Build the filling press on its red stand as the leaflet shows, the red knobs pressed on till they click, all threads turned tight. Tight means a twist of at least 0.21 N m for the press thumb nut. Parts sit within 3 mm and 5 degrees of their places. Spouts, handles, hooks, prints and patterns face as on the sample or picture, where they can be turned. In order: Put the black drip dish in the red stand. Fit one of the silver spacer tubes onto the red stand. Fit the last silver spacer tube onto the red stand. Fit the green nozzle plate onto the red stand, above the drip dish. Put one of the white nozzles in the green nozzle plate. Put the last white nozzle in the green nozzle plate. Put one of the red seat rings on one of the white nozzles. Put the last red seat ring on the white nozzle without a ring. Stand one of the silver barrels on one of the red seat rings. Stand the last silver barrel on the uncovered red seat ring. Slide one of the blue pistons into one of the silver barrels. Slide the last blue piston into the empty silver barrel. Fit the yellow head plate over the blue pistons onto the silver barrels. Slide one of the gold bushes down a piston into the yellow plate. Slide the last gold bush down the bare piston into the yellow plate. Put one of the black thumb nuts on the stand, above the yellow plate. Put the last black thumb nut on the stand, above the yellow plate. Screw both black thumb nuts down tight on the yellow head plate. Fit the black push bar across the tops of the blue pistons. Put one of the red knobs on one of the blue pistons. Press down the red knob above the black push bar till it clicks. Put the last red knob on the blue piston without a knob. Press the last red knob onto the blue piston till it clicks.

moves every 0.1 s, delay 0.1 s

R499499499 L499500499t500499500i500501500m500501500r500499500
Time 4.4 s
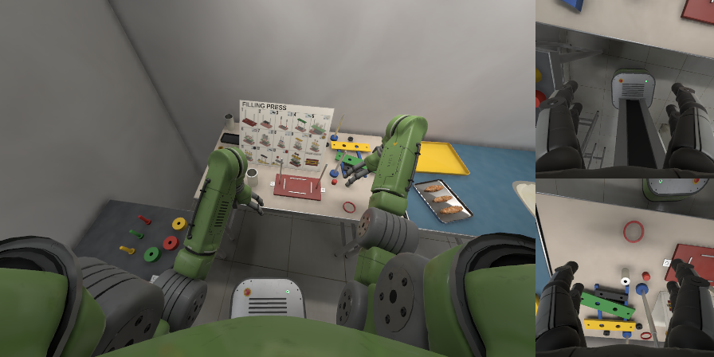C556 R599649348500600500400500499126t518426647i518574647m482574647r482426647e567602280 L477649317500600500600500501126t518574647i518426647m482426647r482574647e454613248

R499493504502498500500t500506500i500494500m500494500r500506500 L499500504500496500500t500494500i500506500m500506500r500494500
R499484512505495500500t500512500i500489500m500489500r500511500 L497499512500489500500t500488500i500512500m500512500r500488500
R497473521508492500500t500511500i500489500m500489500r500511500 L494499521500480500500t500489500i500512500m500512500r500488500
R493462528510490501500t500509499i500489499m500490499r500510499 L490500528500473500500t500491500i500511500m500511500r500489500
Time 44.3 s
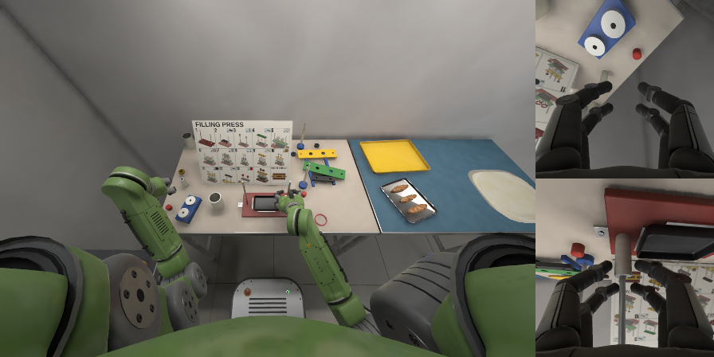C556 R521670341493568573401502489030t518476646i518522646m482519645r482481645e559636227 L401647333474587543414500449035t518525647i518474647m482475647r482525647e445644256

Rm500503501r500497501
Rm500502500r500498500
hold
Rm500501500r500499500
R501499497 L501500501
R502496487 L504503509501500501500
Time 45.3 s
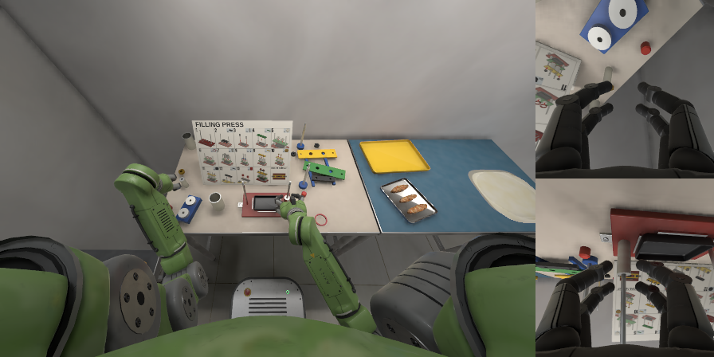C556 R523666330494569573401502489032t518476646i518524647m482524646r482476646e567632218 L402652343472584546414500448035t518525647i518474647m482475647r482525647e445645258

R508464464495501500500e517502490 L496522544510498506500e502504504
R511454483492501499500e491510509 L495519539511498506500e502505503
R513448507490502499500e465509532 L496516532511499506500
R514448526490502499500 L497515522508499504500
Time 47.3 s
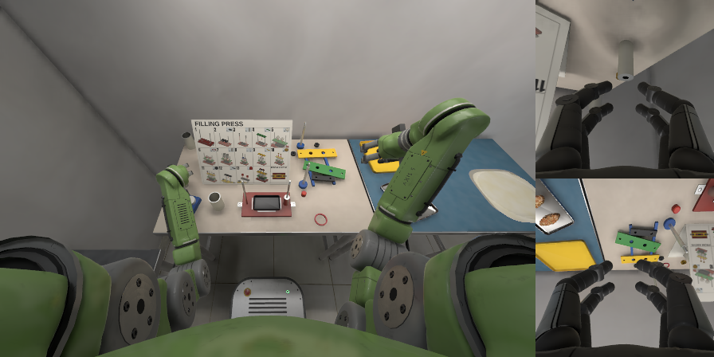C556 R593617344500588548400500499032t518476646i518524647m482524646r482476646e564616264 L400664366461570560416500445035t518525647i518474647m482475647r482525647e447646259

R518549474502501500500
R511546482
R506541489
R503532493500500500500
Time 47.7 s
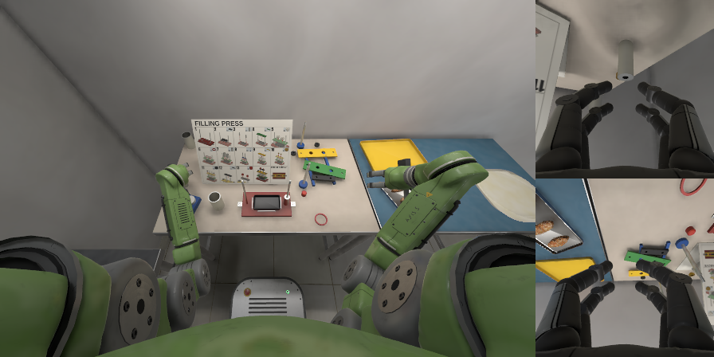C556 R600636335500587550400500499032t518476646i518524647m482524646r482476646e560628254 L400664366461570560416500445035t518525647i518474647m482475647r482525647e447646260

R502523496
R501512498
hold
hold
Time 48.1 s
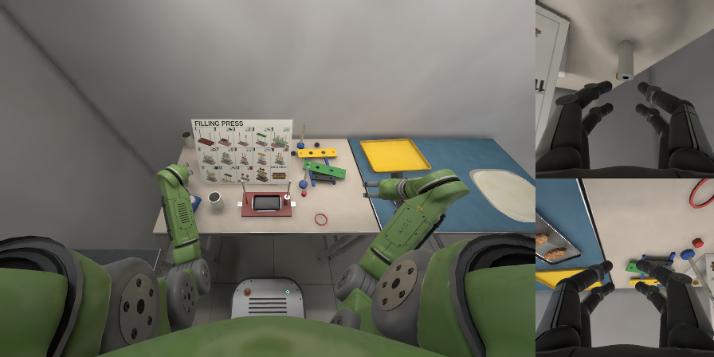C556 R601645334500587550400500499032t518476646i518524647m482524646r482476646e558630252 L400664366461570560416500445035t518525647i518474647m482475647r482525647e447646259

hold
hold
hold
L501500499
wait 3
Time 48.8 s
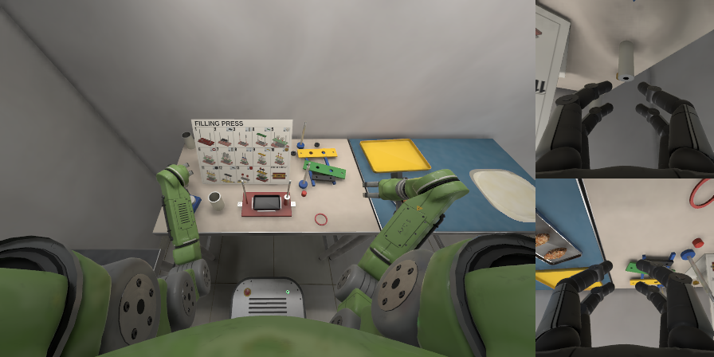C556 R601645334500587550400500499032t518476646i518524647m482524646r482476646e558630252 L400664366461570560416500445035t518525647i518474647m482475647r482525647e447646259

L499506500
L498513500501501500500
L498515500
L500514499
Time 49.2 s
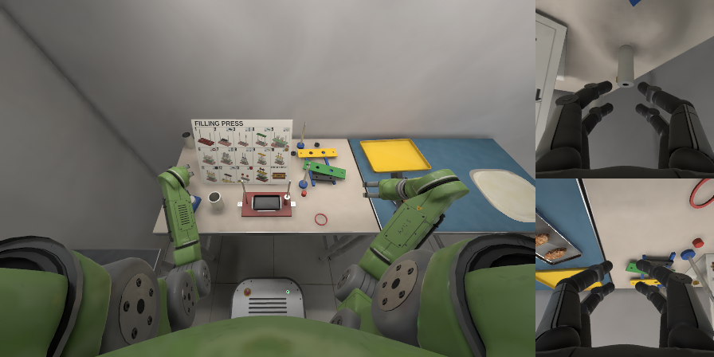C556 R601645334500587550400500499032t518476646i518524647m482524646r482476646e558630252 L400669367461569561416500446035t518525647i518474647m482475647r482525647e447646258

L500508499
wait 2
Lt500497500i500503500m500503500r500497500
Lt500491500i500508500m500508500r500492500
Lt500496500i500503500m500503500r500497500
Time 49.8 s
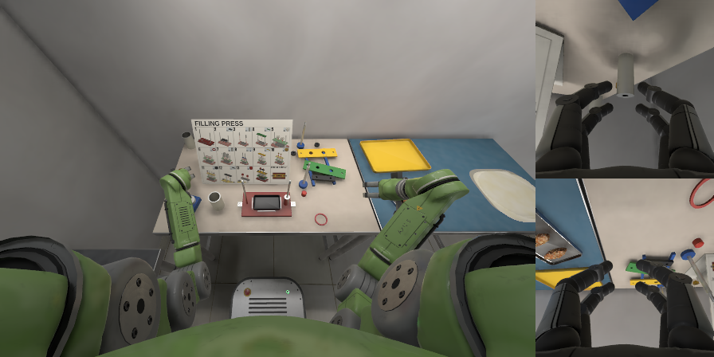C556 R601645334500587550400500499032t518476646i518524647m482524646r482476646e558630252 L400671367461569561416500446032t518524647i518476647m482476647r482524647e447646258

Lt500495498i500507498m500507498r500493498
Lt500491497i500513496m500513496r500487496
Lt500488496i500518494m500518494r500482494
Li500515495m500514495r500486495
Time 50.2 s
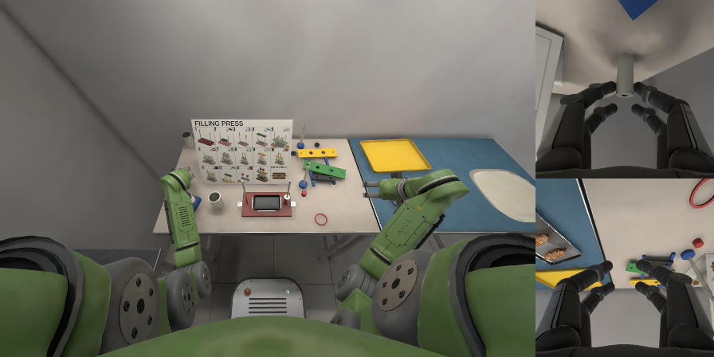C556 R601645334500587550400500499032t518476646i518524647m482524646r482476646e558630252 L400671367461569561416500446019t518517646i518483645m482487644r482513644e447646258

Lt500489496i500515495r500492497
Li500515495
hold
hold
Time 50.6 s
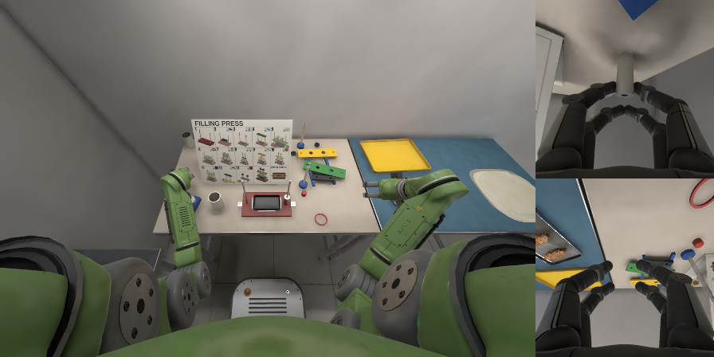C556 R601645334500587550400500499032t518476646i518524647m482524646r482476646e558630252 L400671367461569561416500446018t518517646i518483646m482494642r482506642e447646258

Rt500498501i500502501m500503501r500497501
Rt500486504i500514503m500515504r500485504
Rt500468504i500532503m500532504r500468504
Rt500460501i500543500m500543500r500457500
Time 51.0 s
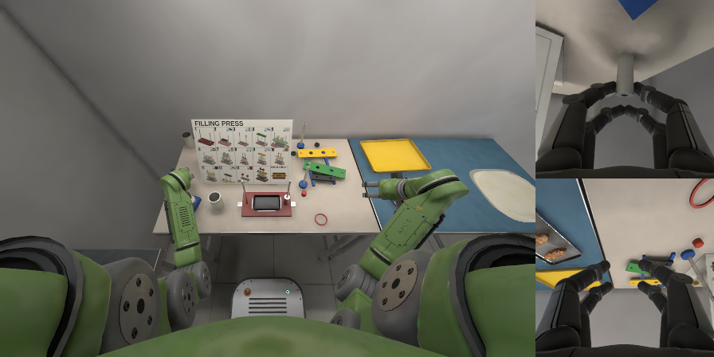C556 R601645334500587550400500499059t518462650i518537650m482538650r482462650e558630252 L400671367461569561416500446017t518517646i518483646m482494642r482506642e447646258

Rt500465496i500537496m500536496r500464496
Ri500522496
Rt500490497m500509497r500491497
hold
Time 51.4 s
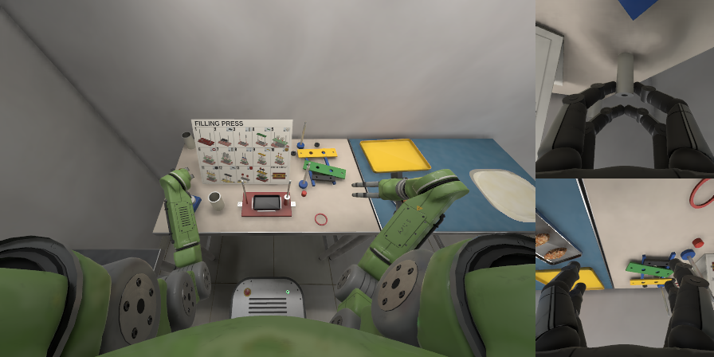C556 R601645334500587550400500499126t518427647i518573647m482572647r482428647e558630252 L400671367461569561416500446017t518517646i518483646m482494642r482506642e447646258

Rt500499500
hold
Rt500511500i500494500m500494500r500506500 L500492499
Rt500513500i500489500m500489500r500511500 L501478499
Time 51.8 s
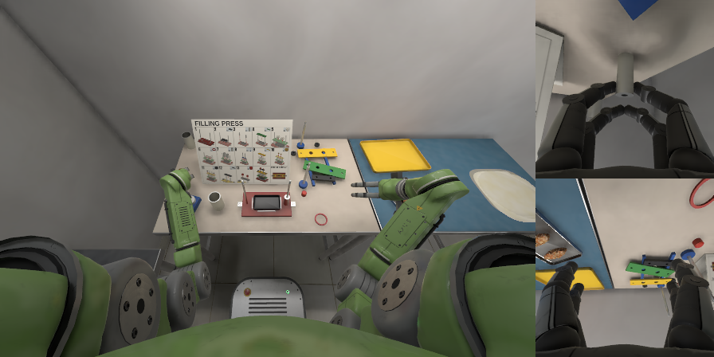C556 R601645334500587550400500499126t518428647i518573647m482572647r482428647e558630252 L400670367461569561416500446017t518517646i518483646m482494642r482506642e447646258

Ri500489500m500488500r500512500 L505462499
Rt500507499i500490499m500489499r500511499 L511449498500501500500
Rt500506500i500490500m500489500r500511500 L519442496500502500500
Rt500505500i500490500m500488500r500512500 L527441494
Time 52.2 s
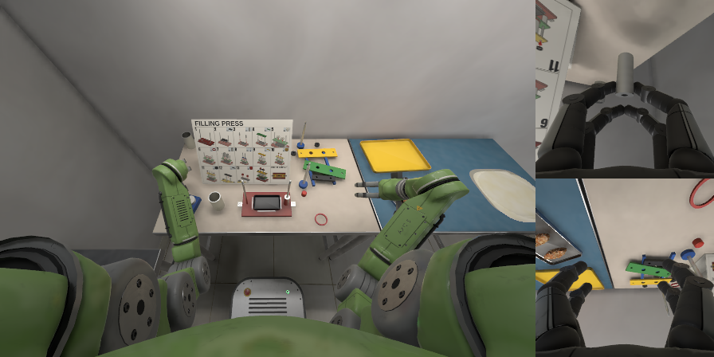C556 R601645334500587550400500499100t518442647i518558647m482557646r482443646e558630252 L405650366462569561415500447017t518517646i518483646m482494642r482506642e446644263

Rt500506500i500489500m500488500r500512500 L534444491500502500500
Rt500507500i500489500m500488497r500512497 L540448487
Rt500507500i500489496m500488492r500512492 L544452484499503500500
Rt500508500i500489491m500487486r500513486 L547457481499504499500e512489516
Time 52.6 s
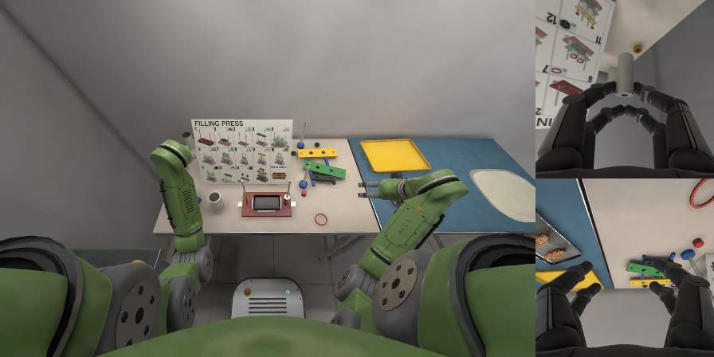C556 R601645334500587550400500499079t518449647i518545646m482541644r482459644e558630252 L421627361464569563414500450017t518517646i518483646m482494642r482506642e449640269

Rt500508497i500488485m500495493r500505493 L549461478499505499500e515490514
Rt500509494i500496493m500497493r500503493 L551465477500506500500
Rt500509491i500497494m500499497r500501497 L554471475500508500500
Rt500506493 L556477473499511499500
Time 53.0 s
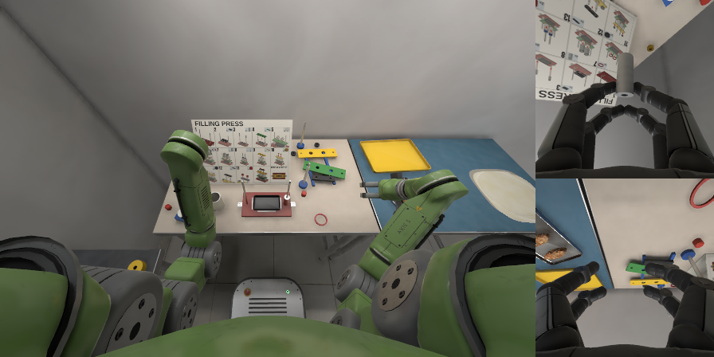C556 R601645334500587550400500499058t518461641i518535635m482534633r482466633e558631252 L443613351469569566409500458017t518517646i518483646m482494642r482506642e456636272

Rt500504494i500498497 L557486473499515499500
Rt500503495 L558496474499519500500
Rt500503497i500499499m500499499r500501499e500501500 L553507479500522500500t500496499i500506498m500507498r500493498e500500468
Rt500498502m500500499r500500499 L542517487500523500500t500506504i500491505m500492505r500508505
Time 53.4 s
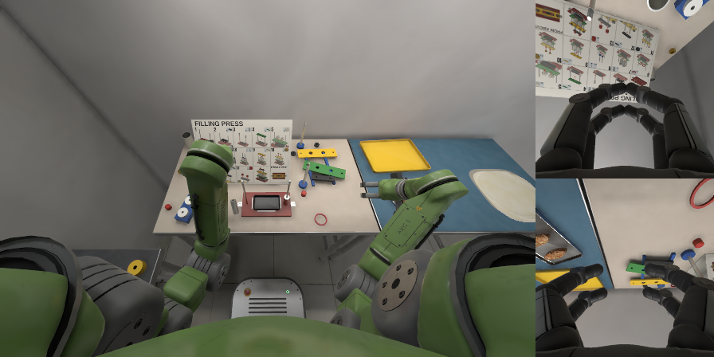C556 R600646334500587550400500499050t518466634i518533632m482533632r482467632e558631252 L468611342487569571402500483000t518508643i518495642m482494642r482506642e460634263

Rt500501498 L523515494500516499500t500504503i500496503m500496503r500504503
Rt500501498m500501500r500499500 Lt500505503i500492504m500493503r500507503
Ri500501500 L500501500
Rt500501499 Lt500502501
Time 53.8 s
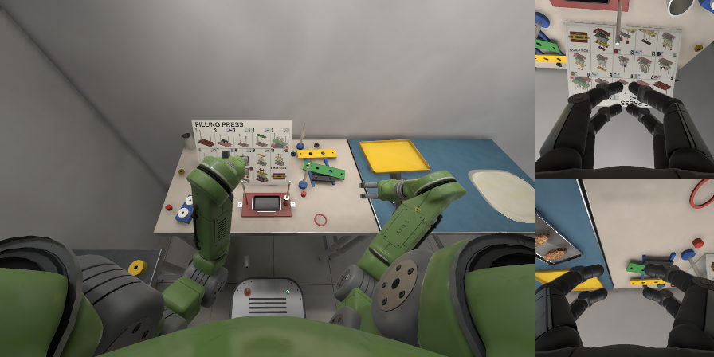C556 R601646334500587550400500499049t518467633i518533632m482533632r482467632e558632252 L474615341498569572400500496009t518513646i518488646m482487646r482512646e459638259

hold
hold
hold
hold
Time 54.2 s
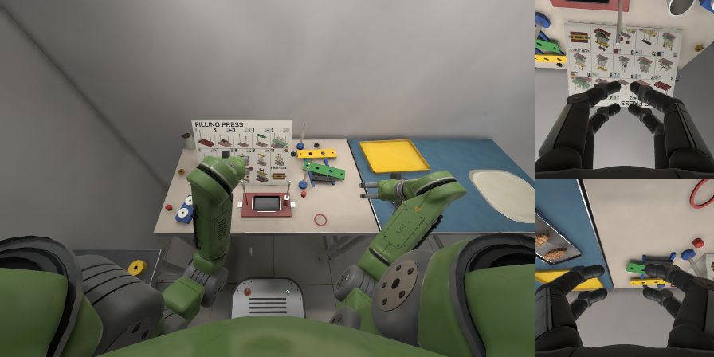C556 R600646334500587550400500499050t518467632i518533632m482533632r482467632e558632252 L474615341498569572400500497011t518514647i518486647m482486646r482513646e459637259

hold
hold
hold
hold
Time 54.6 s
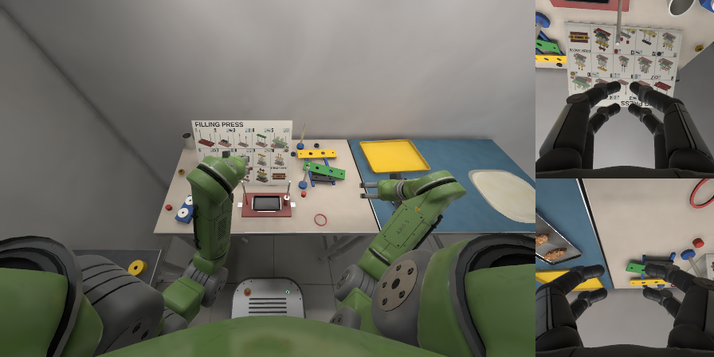C556 R601646334500587550400500499050t518467632i518533632m482533632r482467632e558632252 L474615341498569572400500497011t518514647i518486647m482486646r482513646e459637259

hold
hold
hold
hold
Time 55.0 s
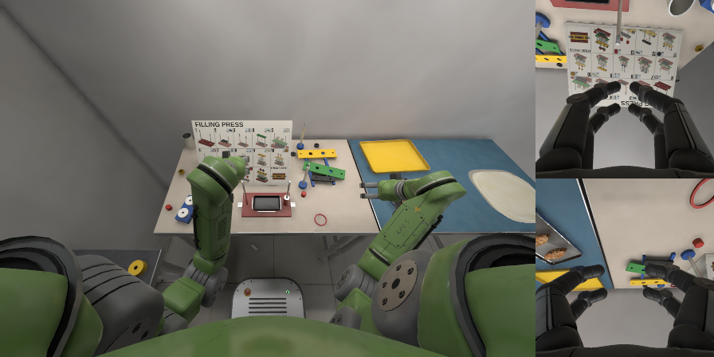C556 R601646334500587550400500499050t518467632i518533632m482533632r482467632e558632252 L474615341498569572400500497011t518514647i518486647m482486646r482513646e459637259

hold
hold
hold
hold
